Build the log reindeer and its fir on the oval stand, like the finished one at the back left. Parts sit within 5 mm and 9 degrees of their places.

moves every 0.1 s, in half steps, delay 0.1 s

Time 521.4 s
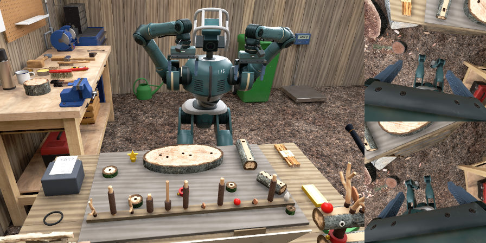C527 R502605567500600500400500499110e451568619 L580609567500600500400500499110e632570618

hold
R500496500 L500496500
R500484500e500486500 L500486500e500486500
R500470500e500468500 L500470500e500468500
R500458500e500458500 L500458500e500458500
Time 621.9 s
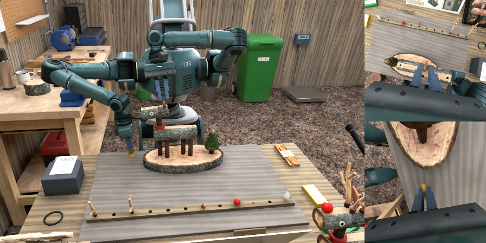C527 R448658495514599502514500401007e372583521 L485599488515591461401510487016e552554520

R491394507e488466531 L548482474500502500526
R507394511 L568506458500504502500e564512502
R522396517 L577526447500506502500
R542404521 L580538443500506502500
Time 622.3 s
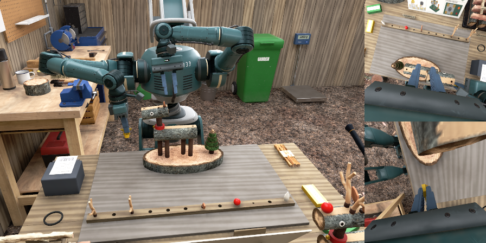C527 R447637497514599502514500401007e371578525 L494596483513591460401510489028e560554520

R560416524 L576544443500508502500
R577434526 L574548443500508504500
R590448525 L571552444500508504500
R600464525e581440466 L569556444500508504500
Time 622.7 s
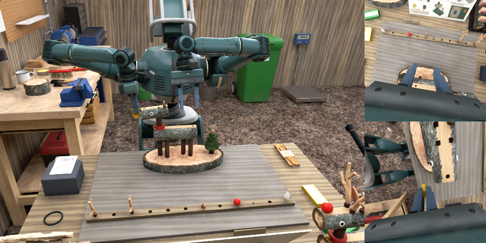C527 R462618502513599502514500401007e384563519 L512607470508591460400507495042e579566520

R604478521e591446467 L567558444500508502500
R607490517e597456466 L565560444500508502500
R607498513e600462470 L563562445500508504500
R607506511e606454487 L561564445500508504500
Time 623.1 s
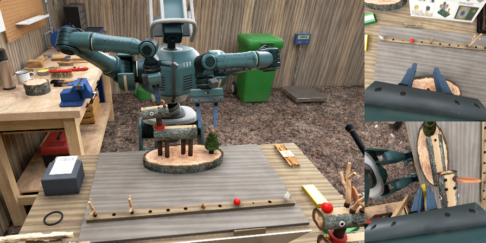C527 R484614507513599502514500401007e405552512 L527620458504591460400505502042e589576521

R608514505500502498500e614446508 L559566445500508502500
R609520500e618450521 L555568444500506502500
R606526493e620462525 L551572446500506504500
R603532485e620478521 L547576445500508504500
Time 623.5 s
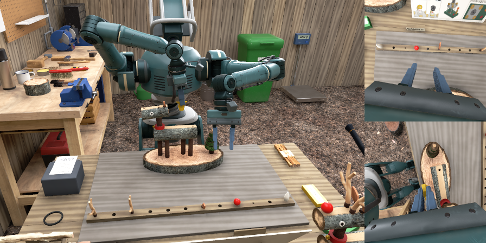C527 R507617508513599503513501401007e431542515 L540635446500592460400503507042e593586521

R600534476e608504505 L541576447
R593538467 L533578450500506502500
R581540462 L524578453500506502500
R561534465 L513564463
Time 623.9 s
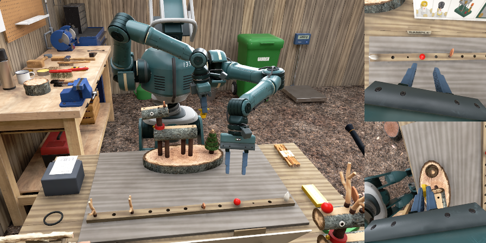C527 R528625503513599502513501401007e453547514 L548652435496592460401501512042e592596519

R540524473 L503544478
R518512484 L499520490498502500500
hold
hold
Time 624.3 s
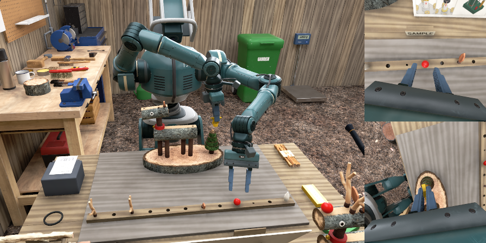C527 R536629498513599502513500401007e459551513 L549660431495591460401500514042e590599517

R498498498
hold
hold
R490506497500502500500 L497514494
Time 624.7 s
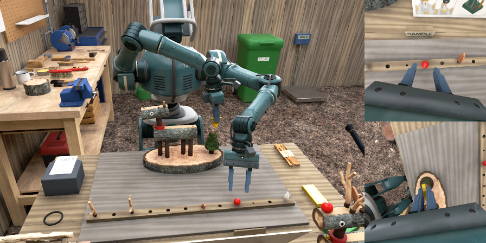C527 R536629498514599502513500401007e458551513 L549660431495591460401500514042e590599517

R482512496 L496530487
R486516496 L496542483
R494514497 L498542484500498500500
R500514500 L498534486
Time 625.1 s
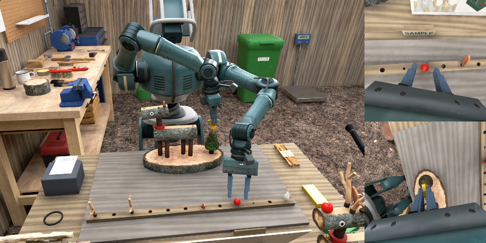C527 R533632497514599502512500401007e457551512 L549668427495591460401500514042e586603515

R500514500 L499524490500500500460
R500516500 L499512494500500500460
R500516500 L500504498500500500460
R500512500
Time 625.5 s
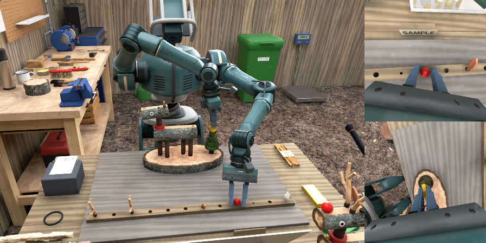C527 R533634497514599502512500401007e457552511 L548671426495591460401500513026e584605514

R500504500
hold
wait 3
R500502500500500500512
hold
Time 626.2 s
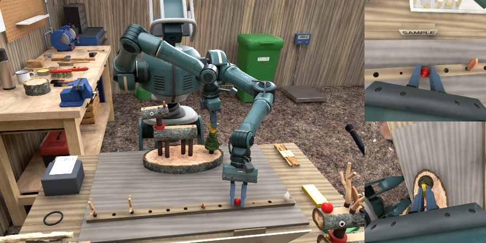C527 R533635497514599502512500401010e458552511 L548671426495591460401500513022e584605514

hold
hold
R498488500
R496466500
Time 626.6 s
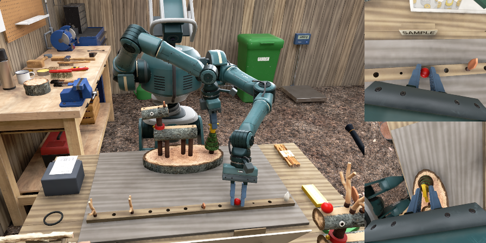C527 R533635497513599502513500401019e457552511 L548671426495591460401500513022e584605514

R494454497
R495456493500496500500
R493460479500482500500
R485462458500462500500
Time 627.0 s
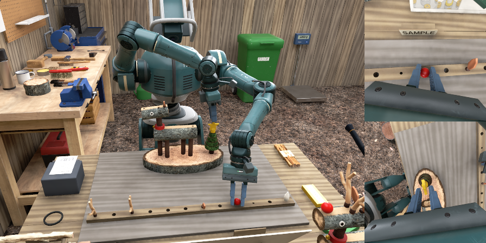C527 R532625495513599502518500402019e454550512 L548671426495591460401500513022e584605514

R470462448500446500511
R452466446500434500500
R439472452500428498500
R435480460500428498500
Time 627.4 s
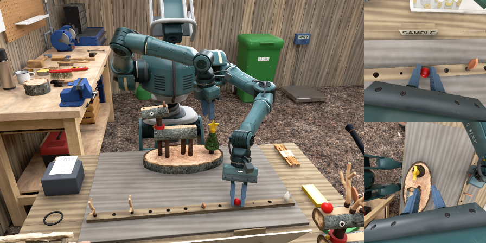C527 R522618484512599509560500420030e446555505 L548671426495591460401500513022e584605514

R434486467500428500500
R433488473500426500500
R433492475500426500500
R434494480500426500500
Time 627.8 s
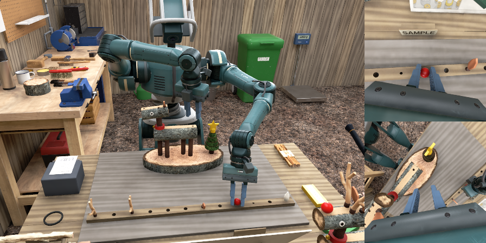C527 R508615478506599514593500463030e436560501 L548671426495591460401500513022e584605514

R434496482500426500500
R436496484500426500500
R436498484500426502500
R436500484500426502500
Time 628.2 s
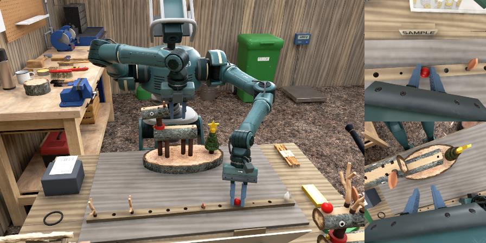C527 R494614474497599515599500517030e428563499 L548671426495591460401500513022e584605514

R437500486502426500500e466506500 L500490500
R437502488502426500500 L500472500
R437502488500426502500 L491454505
R439502486500428502500 L478442511
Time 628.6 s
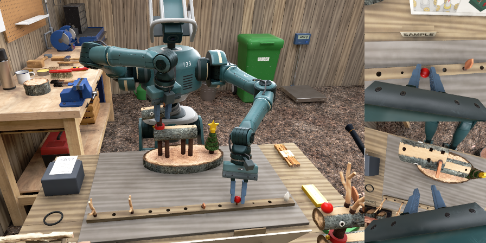C527 R482615472490599513580500560030e422564499 L548667426495591460401500513022e585604514

R439502486500426502500 L461434521
R439504486500426500500 L446430530500500498500
R439504488500426502500 L435430536500500496500e488452497
R439504488500426502500 L429432539e481450494
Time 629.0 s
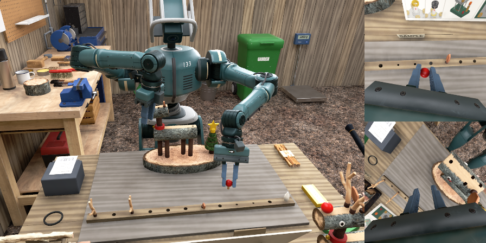C527 R467615468483598505530501595030e410568500 L537651432496591459401502513022e584594514

R439506488500426502500 L428436541502500498500
R439506488500428502500 L428438541502500498500
R437506488500428502500e445512523 L428440541500500496500
R437506488500426502500 L426442543500500496500
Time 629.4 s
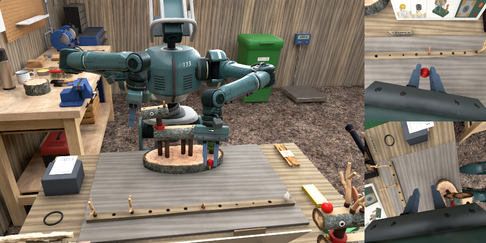C527 R454617466482598495476501597030e398571504 L521637441498592460401504513022e579584513

R437508488500426502500 L426442545
R437510488500428502500 L426442545500500498500
R435510490500426502500 L426444547500500496500
R433512490500426502500 L426446547502500496500
